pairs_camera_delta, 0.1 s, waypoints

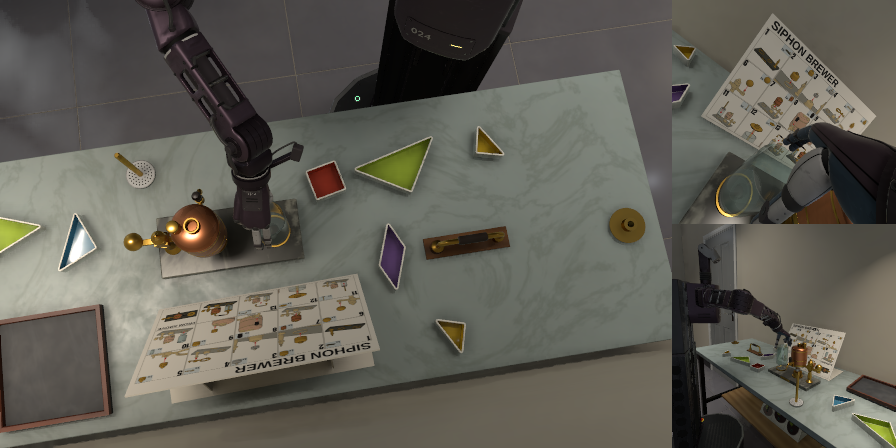R -131 -10 1112, 0 18 98, -3 98 -18, 81, tips 13 -11 103, 20 89 104, 6 89 106, -8 34 56, -18 33 50. Base. Camera 1266, 0 -18 -98

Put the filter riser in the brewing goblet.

position x=-14 y=-9 z=-44 rotation rx=+0.0 ry=-0.6 rz=+0.1 grip=-22 thumb thumb_x=+0 thumb_y=+16 thumb_z=+1 index index_x=+0 index_y=-18 index_z=+1 middle middle_x=+0 middle_y=-15 middle_z=+0 ring ring_x=+0 ring_y=+0 ring_z=-1 little little_x=-1 little_y=+1 little_z=-1 | base forward=+0 left=+0 turn_left=+0.0
